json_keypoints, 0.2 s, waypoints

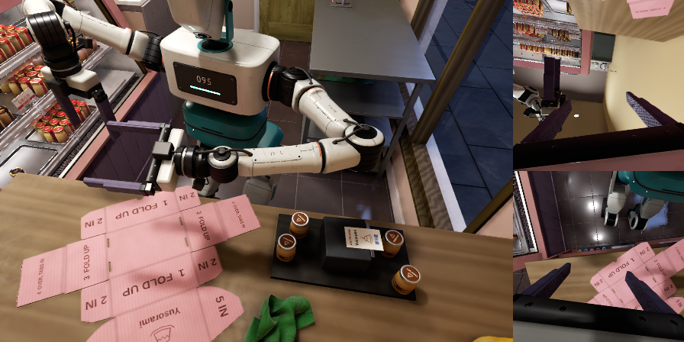R 390 -205 243, 0 0 -100, 0 100 0, 128. L 507 -32 316, 29 -96 1, 92 28 -27, 128. Base. Camera 812 452 767, -63 -27 -73, -40 91 1
{"right": {"points": [390.0, -205.2, 362.5, 389.8, -279.1, 242.5, 390.0, -131.1, 242.6]}, "left": {"points": [472.0, 82.7, 315.0, 575.2, -11.3, 295.3, 439.1, -52.8, 336.0]}, "base": [0.0, 0.0, 0.000]}

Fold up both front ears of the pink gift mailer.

{"right": {"points": [390.1, -205.0, 363.6, 389.9, -278.9, 243.6, 390.1, -130.9, 243.7]}, "left": {"points": [463.8, 75.8, 303.6, 557.0, -28.9, 288.1, 412.4, -55.5, 305.1]}}
